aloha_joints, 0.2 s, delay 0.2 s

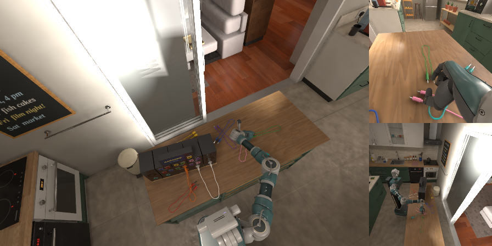R joints 80 37 -96 61 -138 86 -28, 711 -379 923, 51 -16 -85, -32 -95 -2, 13, tips 17 28 106, 17 67 108, 7 44 74, -10 40 66, -21 39 59. Torso joints 710. Base. Camera 95 43 2213, 54 5 -84, -13 -98 -14
[1.404, 0.647, -1.673, 1.069, -2.405, 1.499, -0.485, 0.13, 0.017, 0.028, 0.106, 0.017, 0.067, 0.108, 0.007, 0.044, 0.074, -0.010, 0.040, 0.066, -0.021, 0.039, 0.059, 0.710, 0.000, 0.000, 0.000]

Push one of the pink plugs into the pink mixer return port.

[1.436, 0.573, -1.733, 1.024, -2.394, 1.485, -0.459, 0.13, 0.017, 0.028, 0.106, 0.017, 0.067, 0.108, 0.007, 0.043, 0.073, -0.010, 0.040, 0.066, -0.021, 0.039, 0.059, 0.709, 0.000, 0.000, 0.000]
